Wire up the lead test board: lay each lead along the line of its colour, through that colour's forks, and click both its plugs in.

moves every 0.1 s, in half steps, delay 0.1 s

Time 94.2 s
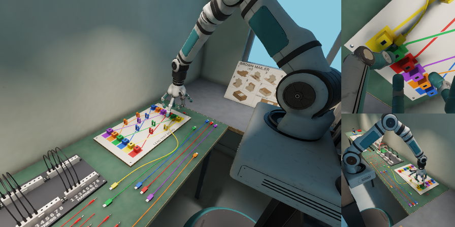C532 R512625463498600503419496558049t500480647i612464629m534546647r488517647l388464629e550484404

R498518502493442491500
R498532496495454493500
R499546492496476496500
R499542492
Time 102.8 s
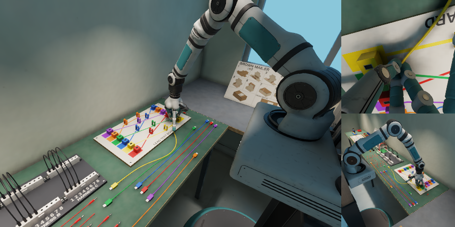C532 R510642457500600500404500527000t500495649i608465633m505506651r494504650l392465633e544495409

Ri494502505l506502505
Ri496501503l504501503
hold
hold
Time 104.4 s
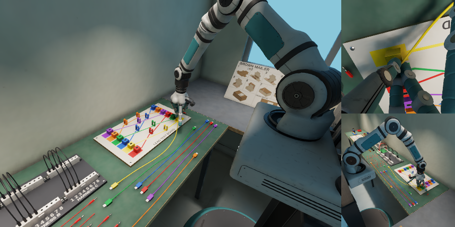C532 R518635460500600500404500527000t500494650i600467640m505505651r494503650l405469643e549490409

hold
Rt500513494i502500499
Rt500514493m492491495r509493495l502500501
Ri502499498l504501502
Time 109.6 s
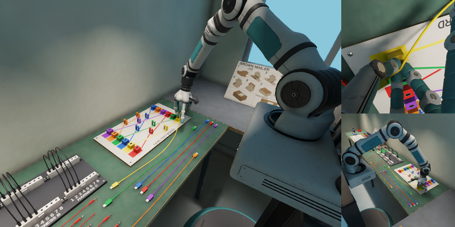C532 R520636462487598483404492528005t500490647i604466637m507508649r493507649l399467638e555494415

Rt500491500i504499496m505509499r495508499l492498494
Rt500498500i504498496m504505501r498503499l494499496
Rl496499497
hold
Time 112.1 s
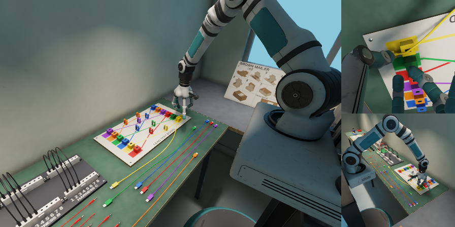C532 R522627465500600500404500527029t500478647i613463628m514519647r487518647l385463627e554486408

Rm507510503
Ri499500500m507511502l498499497
Rm507511502l496499496
Ri499500501m508511502l496499496
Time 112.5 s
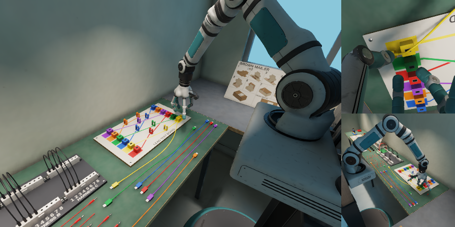C532 R522627465500600500404500527039t500478647i613463628m523531651r487518647l385463627e554486408

Rm508510501l496499496
Ri499500501m508511500l498499498
Rm508511500
Rm508511499
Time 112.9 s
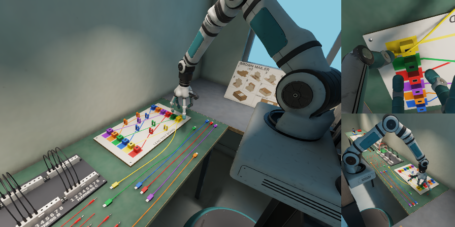C532 R522627465500600500404500527050t500478647i612463629m532544653r487518647l382462623e554486408

Rm508511499l501500501
R502500500m508511498l502501502
R502510516498492498500m508511497
R505520533496484496500m508511497l502501502
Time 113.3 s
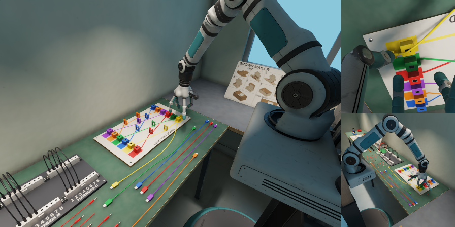C532 R522627465500600500404500527061t500478647i611464630m542558652r487518647l382462624e554486408

R504522537496480496500m508511496l503501502
R505518533498482496500m508510496l503501503
R504510519m508510495l503501503
Rm507510494
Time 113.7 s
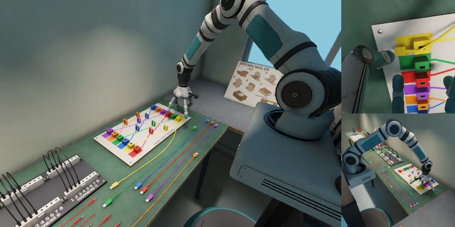C532 R523632472503600498401504514072t500478647i611464630m551571648r487518647l387463628e553493413

Rm507510494
Rm507510493
R500500496m507509493
R498510484505502509500m505508494
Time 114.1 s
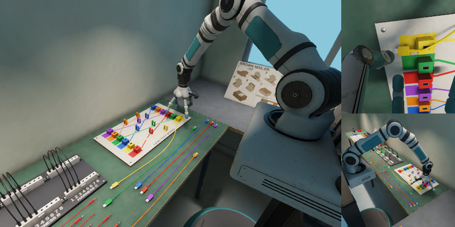C532 R523632473504600498401504513081t500478647i611464630m560583641r487518647l388464629e553494413

R497522472508504517500m505507494
R499528472508504519500m504506494
R500530480508504517500m504505495
R501526488m503504496
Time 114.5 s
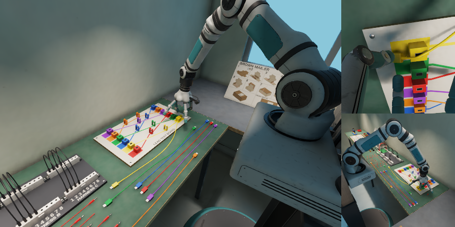C532 R522637469494600503401494515089t500478647i611464630m566591633r487518647l388464629e554492413

R502518496504502504500
R502508498
R502502498
hold
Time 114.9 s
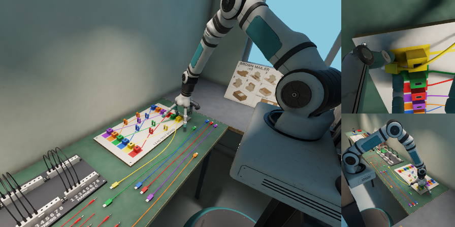C532 R522641467489599506402488517092t500478647i611464630m569595630r487518647l388464629e554494414

hold
Rt500506500r503496500
hold
Rr503496500
Rr503496500
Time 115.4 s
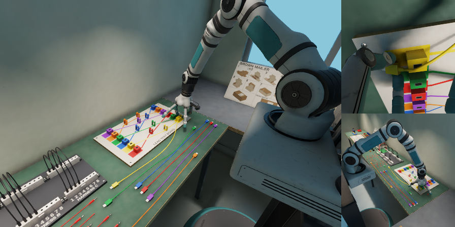C532 R522641467489599506402488517087t500482647i611464630m569595630r489516647l388464629e554494414

Rr503495500
Rt500501499
Rr503495500
Rt500502498r503495499
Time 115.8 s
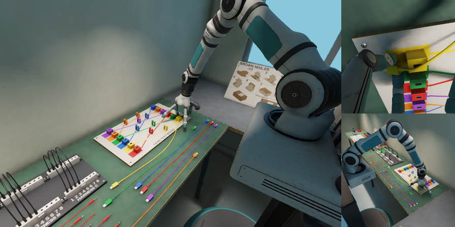C532 R522641467489599506402488517084t500483647i611464630m569595630r491513648l388464629e554494414

Rr504493498
Rt500503499r505491495
Rr503493496
hold
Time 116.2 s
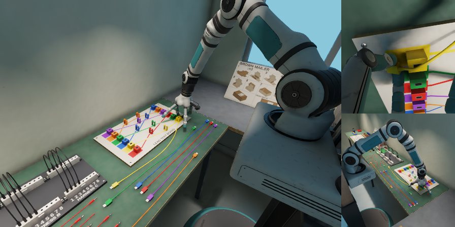C532 R522641467489599506402488517082t500483646i611464630m569595630r493511649l388464629e554494414

hold
R502496498t500502500r500499498
R502494498r498500498
R500494498t500503499r498500499
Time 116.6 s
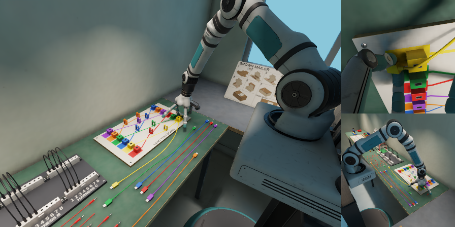C532 R522641467489599506402488517083t500483647i611464630m569595630r493511648l388464629e554494414

Rt500504498r499497498
Rt500504497r502495497
Rt500504497r504492496
hold
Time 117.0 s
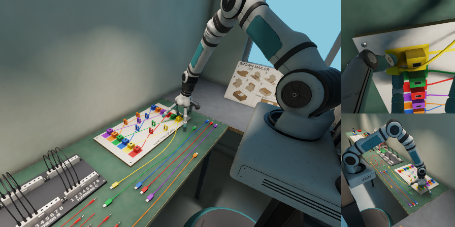C532 R522641467489599506402488517083t500485646i611464630m569595630r490512647l388464629e554493414

hold
hold
Rt500506501r506493497
Rt500511499r509488491
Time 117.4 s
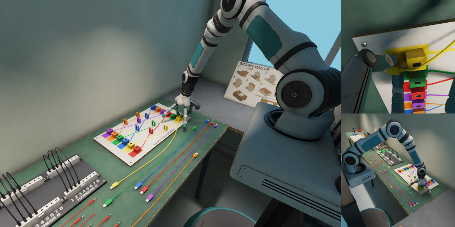C532 R522641467489599506402488517082t500484646i611464630m569595630r491511647l388464629e554493414

hold
Rr506486491
Rr503487493
Rr501487494
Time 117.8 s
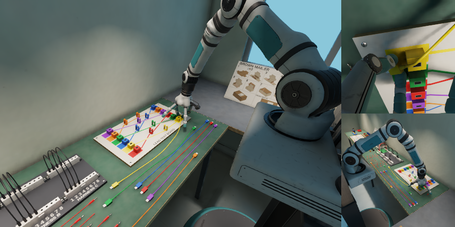C532 R522641467489599506402488517081t500486649i611464630m569595630r496513646l388464629e554493414

hold
hold
hold
hold
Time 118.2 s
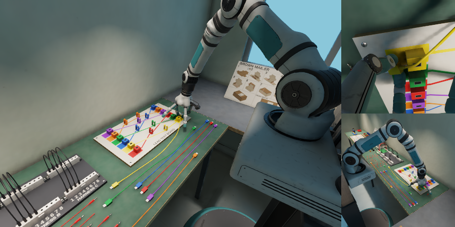C532 R522641467489599506402488517081t500486649i611464630m569595630r494512647l388464629e554493414

R504488496493518491500
R511478493488538483500
R505470488490536483500
R492464479495518491500
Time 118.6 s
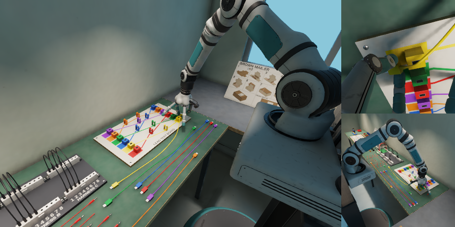C532 R523639467496600502405496531081t500486649i611464630m569595630r494512647l388464629e553493413

R481464470
R474474461
R468484458
R468492456
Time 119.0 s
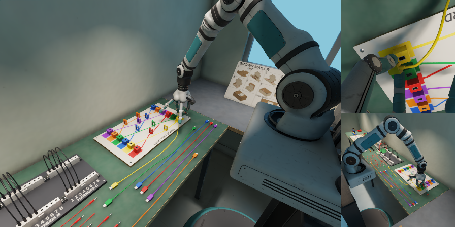C532 R519632461500600500408500538081t500486649i611464630m569595630r494512647l388464629e551488408

R474500463
R483510474
R492510485
hold
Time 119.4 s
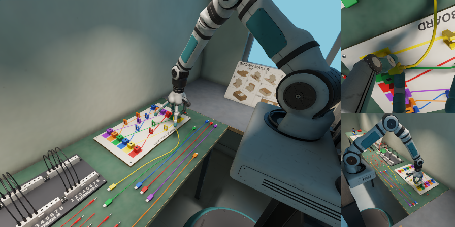C532 R513632453500600500408500538081t500486649i611463630m569595630r494512647l388464629e547486404

hold
hold
R496518498500508500500
R492536497500514500500
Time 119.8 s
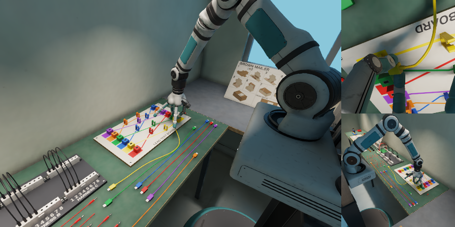C532 R513633452500600500408500539081t500486649i611463630m569595630r494512647l388464629e547487404

R494534499500510500500
R500520502
R506510503
R506504505
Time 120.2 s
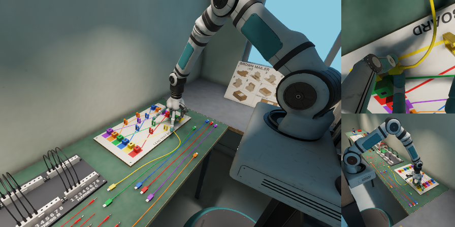C532 R512640452500600500410500544081t500486649i611463630m569595629r493512647l388464629e544492407

R505498507
R507494507
R507490507
R508486505
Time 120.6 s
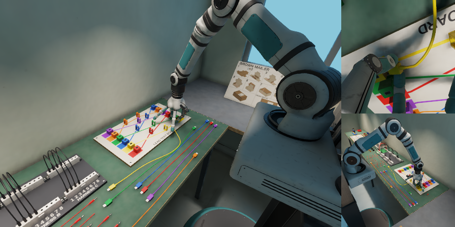C532 R513640454500600500410500544081t500486649i611463630m569596629r494513647l388464629e545492408

R507484507
R507484509
R507486509
R507488509
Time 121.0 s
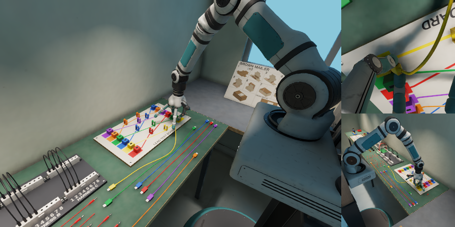C532 R514637455500600500410500544081t500486649i611463630m569596629r494513647l388464629e547491407

R509490509
R509492509
R509494509
R507496507
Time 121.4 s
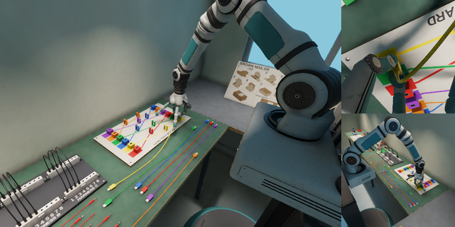C532 R516635458500600500410500544081t500486649i611463630m569596629r494512647l388464629e548490408

hold
R502496498500502500500
R499480494500508500500
R495464491500518500500
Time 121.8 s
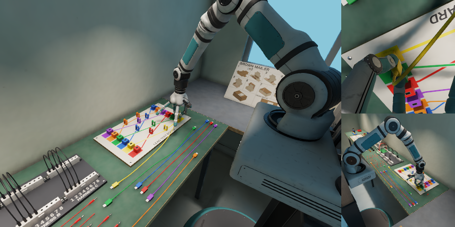C532 R516635458500600500411500545081t500486649i611463630m569596629r494512647l388464629e548490408

R495468491498538500500
R498482496498560500500
R500490498496570498500
R502490500496570498500
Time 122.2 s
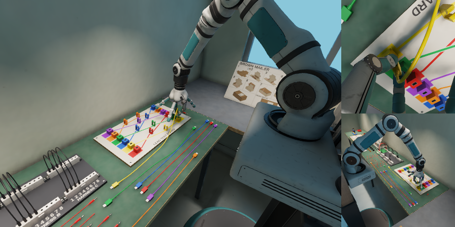C532 R515629457500600499432501573081t500486649i611463630m569596629r493512647l388464629e549486405

R502490500498570500500
R502490500498570500500
R502490498496570500500
R500490500496570500500
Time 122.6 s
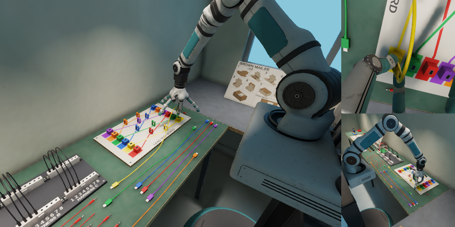C532 R515627457500600496478504598081t500486649i611463630m569596629r493512647l388464629e550485405

R502492502498570502500
R502496504498568502500
R502498504498558502500
R502498504498544502500
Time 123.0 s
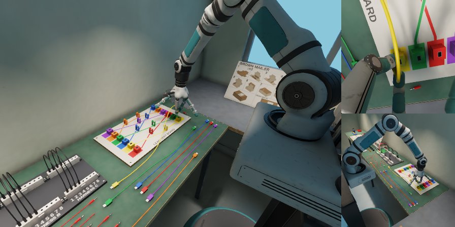C532 R515626458497600495530506595081t500486649i611463630m569596629r493512647l388464629e551485406

R502498502498524500500
R502498500500508500500
hold
hold
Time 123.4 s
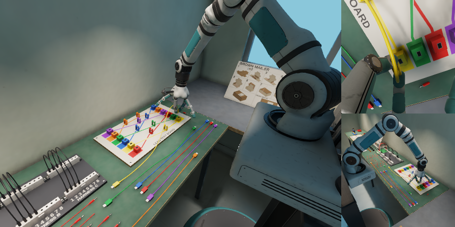C532 R515626458496600495545507589081t500486649i611463630m569596629r493512647l388464629e552485406

R511510509502494498500
R520524518504490496500
R518530516504492498500
R509526507
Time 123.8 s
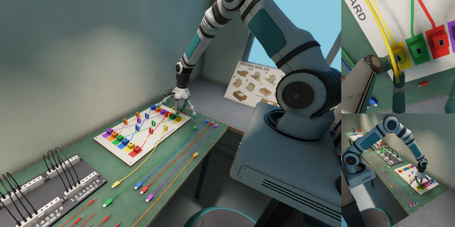C532 R518630461497600496541505591081t500486649i611463630m569596629r493512647l388464629e552487408

R504514502
R502504500
hold
hold
R500502498
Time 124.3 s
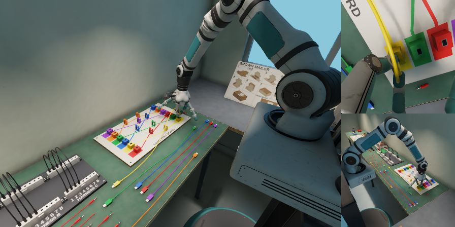C532 R519633462497600497540504592081t500486649i611463630m569596629r493512647l388464629e551490410

R500504500
R500504500
R500504500
R502502498
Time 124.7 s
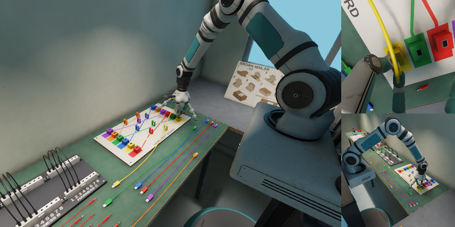C532 R518634462497600497540504592081t500486649i611463630m569596629r493512647l388464629e551490410

R502502498
R502502496
R502504496
R504506496
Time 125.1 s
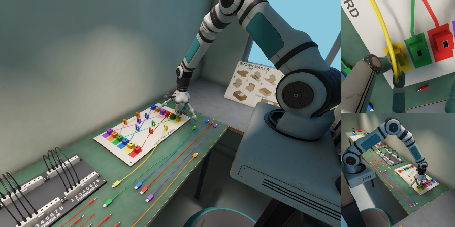C532 R518634462497600497540504592081t500486649i611463630m569596629r493512646l388464629e551491410

R504506498
R502508498500500498500
R502510498
R502510498500500500500
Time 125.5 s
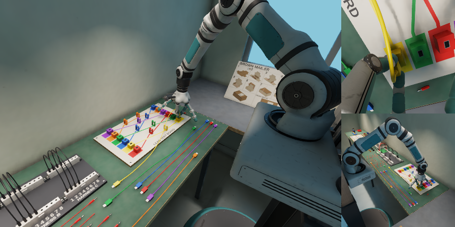C532 R518635462498600497540503592081t500485650i611463630m569596629r494511645l388464629e551491410

R504512498
hold
hold
Rr502491496
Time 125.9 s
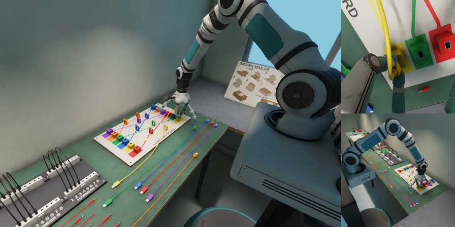C532 R518636462498600497540503592081t500484650i611463630m569596629r494509645l388464629e551491410

Rt500512494
Rr501492497
hold
hold
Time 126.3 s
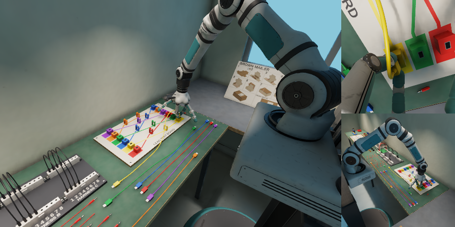C532 R518636462498600497540503592081t500484650i611463630m569596629r494509644l388464629e551491410

R504506498
hold
R506506501
hold
R504506498
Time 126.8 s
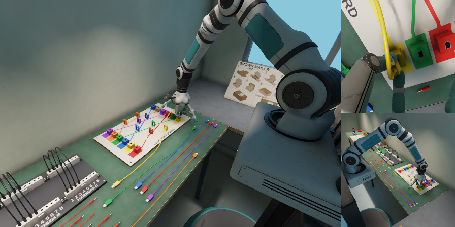C532 R519636462498600497540503592081t500483650i611463630m569596629r495509644l388464629e551491411

hold
hold
R506506501
hold
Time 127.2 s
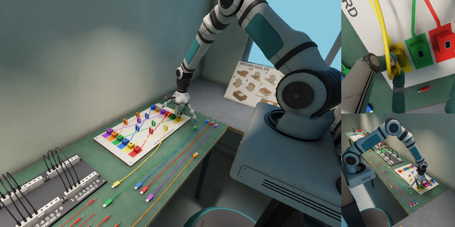C532 R519636462498600497540503592081t500483650i611463630m569596629r495509644l388464629e551491411

hold
hold
R506506501
hold
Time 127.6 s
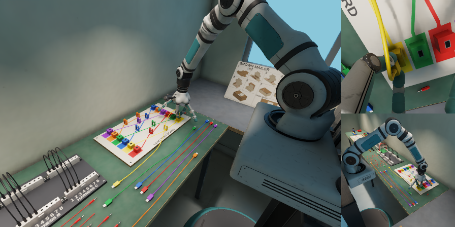C532 R519636462498600497540503592081t500483650i611463630m569596629r495509644l388464629e551491411

R506506501
hold
hold
R504500500
